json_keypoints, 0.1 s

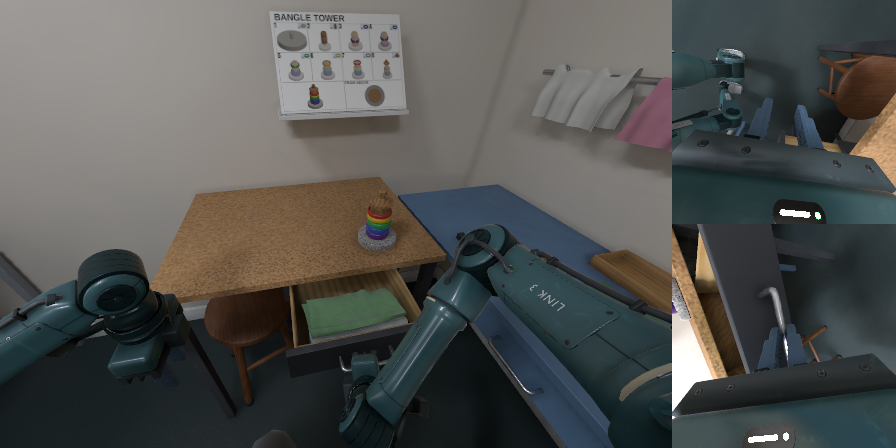R 371 -150 728, 67 -31 -67, -71 0 -71, 10. L 376 205 865, 0 2 -100, 100 0 0, 32. Base. Head -12 35. Camera 115 -18 1304, 80 -17 -57, -21 -98 0
{"right": {"points": [290.6, -113.2, 808.4, 382.0, -149.9, 738.2, 360.9, -150.0, 717.1]}, "left": {"points": [376.4, 202.3, 985.1, 402.1, 204.6, 865.0, 349.7, 204.5, 865.2]}, "base": [0.0, 0.0, 0.000], "head": [-0.208, 0.609]}

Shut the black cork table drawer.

{"right": {"points": [297.0, -113.5, 808.6, 387.1, -150.4, 737.3, 368.0, -150.1, 718.0]}, "left": {"points": [376.4, 201.9, 985.2, 402.0, 204.2, 865.1, 349.6, 204.2, 865.4]}, "base": [0.1, -0.1, 0.000], "head": [-0.208, 0.611]}
